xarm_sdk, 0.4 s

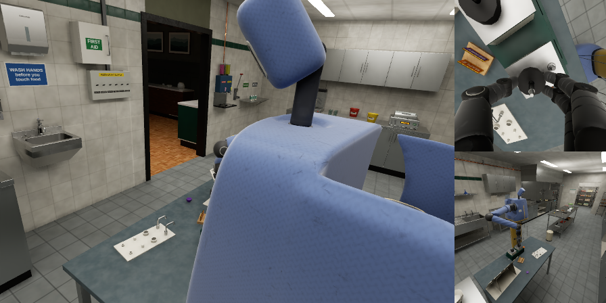R 592 -420 170, 0 1 -100, -90 43 0, 45, tips 0 -34 176, 15 34 178, -15 34 178. Base. Camera -133 421 921, 60 -72 -34, -75 -66 8
arm.set_servo_cartesian([592.0, -419.7, 170.5, 179.8, 0.4, -115.7])
arm.set_gripper_position(251)
arm.move_thumb(0.0, -33.5, 176.1)
arm.move_index(15.2, 33.5, 177.6)
arm.move_middle(-15.2, 34.1, 177.7)
base.move(0.0, 0.0, 0.0)

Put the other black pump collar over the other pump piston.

arm.set_servo_cartesian([591.8, -421.3, 169.9, 179.8, 0.1, -161.5])
arm.set_gripper_position(168)
arm.move_thumb(0.0, -10.5, 168.3)
arm.move_index(15.2, 13.7, 171.8)
arm.move_middle(-15.2, 14.3, 171.9)
